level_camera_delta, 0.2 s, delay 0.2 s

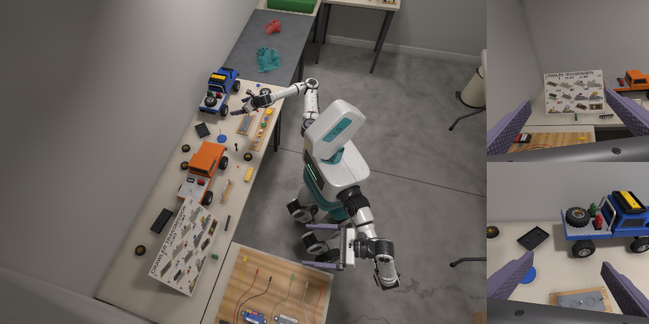R -129 1405 1332, -65 63 43, 56 0 83, 116. L 164 1133 363, -93 30 20, 20 -1 98, 128. Base. Camera 2441, -6 84 55, 100 7 0

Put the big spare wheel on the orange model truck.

R556516608505547504500 L500500500 B500500500
